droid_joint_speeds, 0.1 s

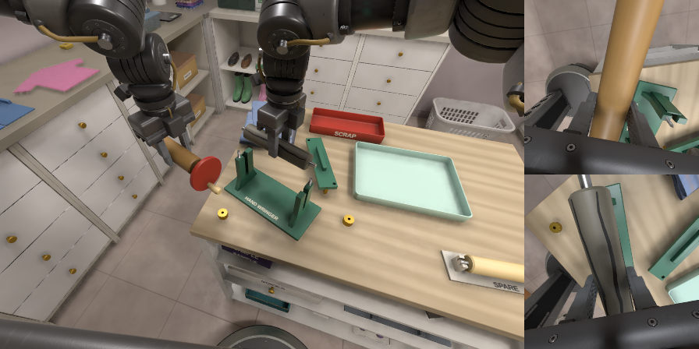R joints 118 -5 -113 81 -69 31 -62, 533 9 219, 0 0 -100, 85 -53 0, 40. L joints 126 31 -120 115 -69 24 47, 479 238 224, 0 0 -100, 84 -55 0, 40. Torso joints 737. Base. Camera 127 9 589, 65 7 -76, 10 -99 0

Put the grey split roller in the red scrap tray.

[-0.10, 0.03, -0.44, -0.55, 0.12, 0.20, -0.82, 0.72, 0.01, 0.01, 0.00, 0.02, 0.00, 0.00, 0.01, 0.72, 0.000, 0.000, 0.000, 0.00]
